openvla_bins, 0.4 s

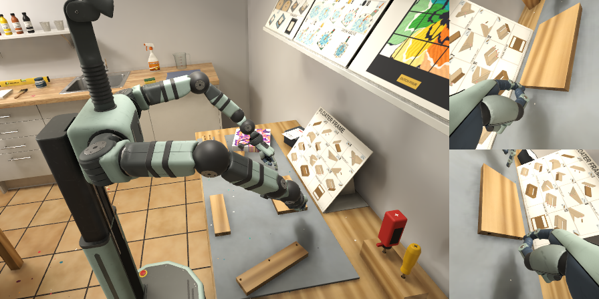R 250 230 1002, 6 85 52, 59 -45 67, 0, tips 28 65 79, 24 92 102, 5 34 54, -8 32 50. L 193 72 1297, 5 85 53, -90 -19 40, 0, tips 27 -66 79, 24 -92 102, 5 -34 54, -9 -32 49. Base. Camera 816, -7 -85 -53

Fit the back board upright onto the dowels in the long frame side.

134 133 136 128 127 127 0 128 128 128 128 128 128 128 128 128 128 128 128 127 128 128 128 128 128 0 128 128 128 128 128 128 128 128 128 128 128 128 128 128 128
